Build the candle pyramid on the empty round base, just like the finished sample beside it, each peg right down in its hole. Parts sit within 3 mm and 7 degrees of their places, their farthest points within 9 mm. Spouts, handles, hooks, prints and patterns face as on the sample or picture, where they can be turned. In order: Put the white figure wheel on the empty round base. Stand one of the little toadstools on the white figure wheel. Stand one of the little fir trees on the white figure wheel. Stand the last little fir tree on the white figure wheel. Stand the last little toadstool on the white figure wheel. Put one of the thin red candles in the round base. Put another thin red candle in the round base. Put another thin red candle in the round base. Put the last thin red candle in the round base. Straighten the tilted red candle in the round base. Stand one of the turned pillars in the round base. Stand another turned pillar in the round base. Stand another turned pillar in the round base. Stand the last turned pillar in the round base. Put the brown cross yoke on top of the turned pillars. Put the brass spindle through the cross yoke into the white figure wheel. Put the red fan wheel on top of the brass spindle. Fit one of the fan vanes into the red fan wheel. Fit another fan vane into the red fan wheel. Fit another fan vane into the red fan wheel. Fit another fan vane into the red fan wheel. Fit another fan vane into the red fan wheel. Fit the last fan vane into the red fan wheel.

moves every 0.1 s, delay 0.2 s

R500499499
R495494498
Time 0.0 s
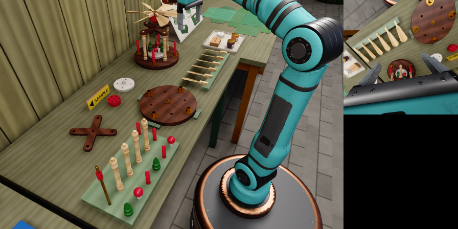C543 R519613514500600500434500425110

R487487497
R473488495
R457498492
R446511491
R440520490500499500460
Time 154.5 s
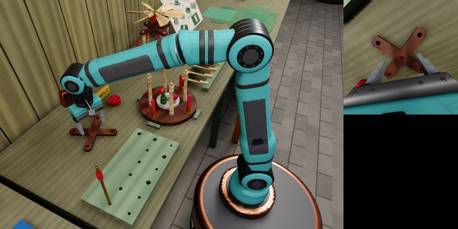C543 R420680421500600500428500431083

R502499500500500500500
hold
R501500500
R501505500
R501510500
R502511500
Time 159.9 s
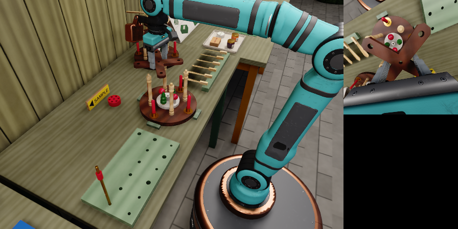C543 R491628460500600500443499418064

R506520503
hold
hold
R501499499
hold
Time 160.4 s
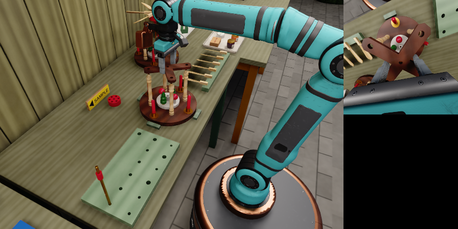C543 R496636463500600500445500417064

hold
hold
R500499499
hold
hold
R501499499
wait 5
R500503500
R500507500
R500509500
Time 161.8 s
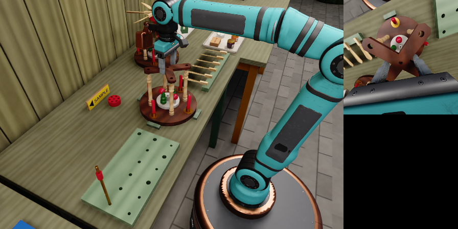C543 R495636463500600500445500417064

R500508500
R501505499
hold
R501501499500500500500
hold
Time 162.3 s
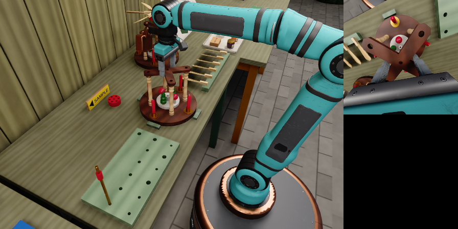C543 R495640463500600500445500417064

hold
hold
R501505499
R501509499
R501509499
hold
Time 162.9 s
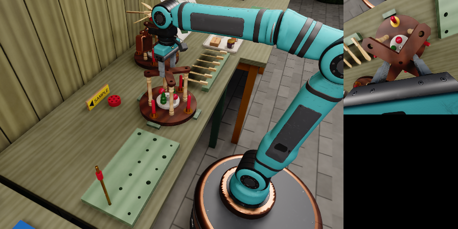C543 R495640463500600500445500417064

hold
hold
R501500500
R501499500500500500510
hold
hold
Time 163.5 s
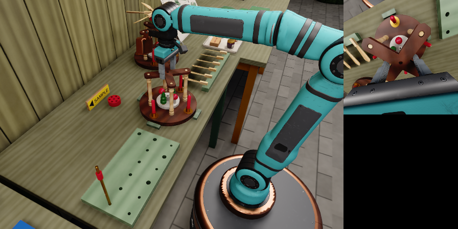C543 R495642463500600500445500417070

hold
R500496499
R500485499
R499472496
R496465484500499500500
R491466469500498500500
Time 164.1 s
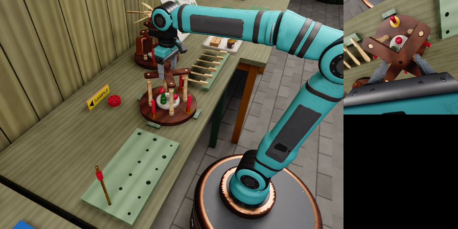C543 R495640463500600500445500417074

R485473453
R481481444500498500500
R479489438500498500500
R478493436500498500460
R478495434499498500460
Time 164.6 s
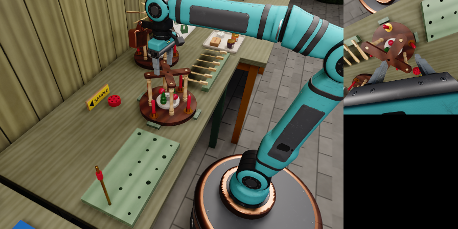C543 R489628447500600501447501415074

R478497434499498500464
R478498434499498501500
R478498434499498501500
R478497434499498500500
R478497435499498500500
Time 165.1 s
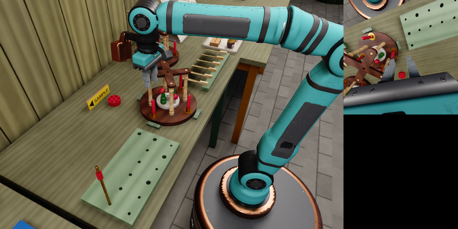C543 R478626416500600501450501414030

R478498435499498500500
R478498435499498500500
R478497434499498500500
R478497434499498500500
R478497434
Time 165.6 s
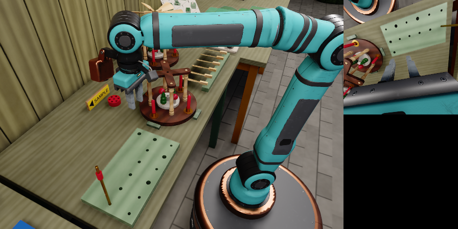C543 R470625391500600501452501412030

R478498435499498500500
R478498435
R478499435499498500500
R479501437499498500500
R481504442499498501500
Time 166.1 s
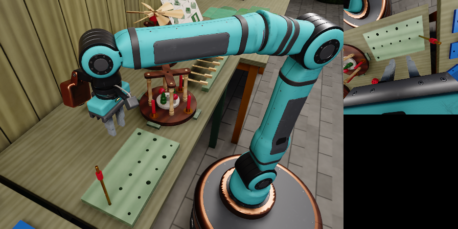C543 R459624363500600501454501411030

R486509455
R491513469499499500500
R496511484
hold
hold
